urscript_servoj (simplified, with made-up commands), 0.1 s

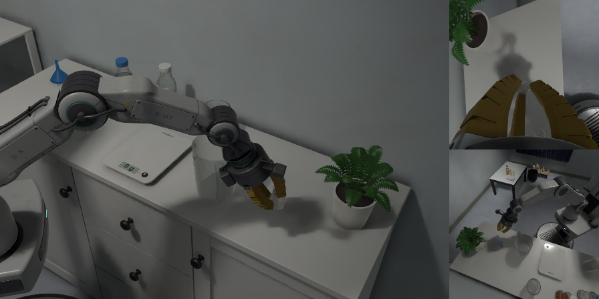R joints 7 48 66 37 -150, 704 -74 108, 48 -6 -87, -53 -81 -24, 20. Torso joints 399. Camera 407 -820 893, 18 76 -63, 97 -22 2
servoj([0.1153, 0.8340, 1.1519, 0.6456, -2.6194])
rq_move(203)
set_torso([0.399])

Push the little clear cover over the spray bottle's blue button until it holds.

servoj([0.0823, 0.8172, 1.0669, 0.7400, -2.6193])
rq_move(214)
